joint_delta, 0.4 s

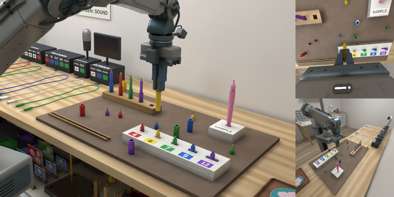R joints -98 -47 -109 91 -45 76 9, 479 -326 965, 0 0 -100, -23 -97 0, 9. Torso joints 447. Camera -397 -722 1281, 84 41 -35, 45 -89 3

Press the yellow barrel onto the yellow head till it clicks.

R599507515554495476450491
